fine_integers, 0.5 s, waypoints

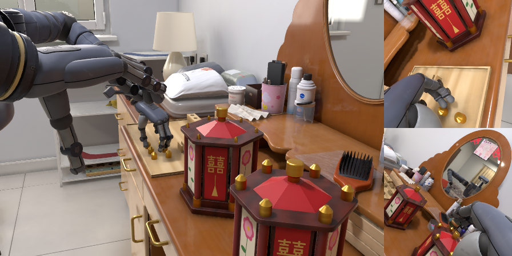R 401 -330 322, 33 37 -86, 58 64 50, 96, tips 15 -12 123, 21 106 124, 4 106 125, -13 107 122, -28 104 102. L 431 296 51, 0 0 -100, -85 52 0, 40, tips 15 -19 125, 24 -74 126, 7 -74 125, -10 -40 66, -21 -40 59. Base. Camera 464 -749 462, 7 94 -32, 100 -7 1
40095,-33022,32216,10284,26763,7214,9600,1497,-1206,12306,2110,10566,12423,397,10634,12532,-1252,10670,12162,-2814,10437,10222,43121,29628,5052,15400,-27361,-15,4043,1454,-1875,12458,2395,-7421,12574,659,-7414,12544,-997,-4029,6614,-2101,-3951,5912,0,0,0

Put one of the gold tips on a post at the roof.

40107,-33036,32206,10283,26761,7217,9600,1492,-1200,12307,2112,10562,12425,393,10631,12533,-1256,10666,12164,-2816,10434,10224,43270,29468,3973,15402,-27359,-12,2986,1454,-2475,12458,2395,-6821,12574,659,-6914,12544,-1001,-4028,6609,-2069,-3954,5928,4,0,1
